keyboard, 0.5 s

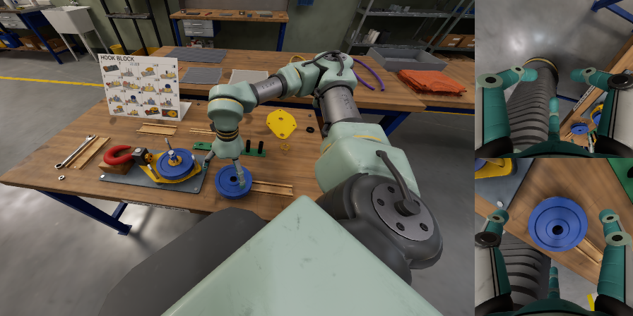R -27 437 323, -1 100 0, 100 1 5, 142, tips 0 -82 146, 71 41 147, -71 41 147. L -561 306 -12, 0 100 0, -67 0 74, 57, tips 0 36 138, 32 -18 138, -32 -18 138. Base. Head -37 50. Camera 1361, 0 77 64, 100 0 0

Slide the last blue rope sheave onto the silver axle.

R> d7 f19 s2 q2 L> x1
